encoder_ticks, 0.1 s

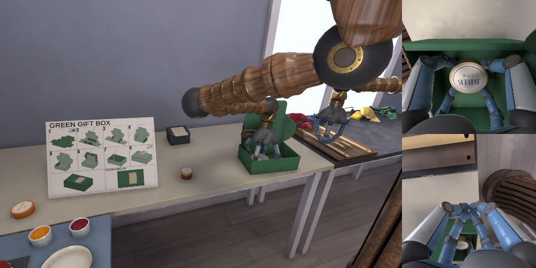R joints 71 74 -108 131 66 -87 -66, 481 -285 140, 0 0 -100, -62 78 0, 6, tips 0 -13 179, 13 0 179, 0 13 179, -13 0 179. L joints 31 65 -106 105 61 -82 -64, 565 24 34, 0 0 -100, 79 61 0, 83, tips 0 50 178, 52 0 178, 0 -52 179, -51 0 179. Torso joints 395. Base. Camera -239 662 632, 84 -32 -44, -34 -94 4
2860,2893,821,3541,2801,1054,1301,6,0,-13,179,13,0,179,0,13,179,-13,0,179,2405,2791,840,3238,2746,1119,1325,83,0,50,178,52,0,178,0,-52,179,-51,0,179,395,0,0,2048

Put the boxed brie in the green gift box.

2860,2893,821,3541,2801,1054,1301,4,0,-12,179,12,1,179,0,11,178,-12,0,179,2405,2786,835,3233,2740,1124,1324,68,0,36,174,31,1,172,0,-31,172,-30,0,172,396,0,0,2048
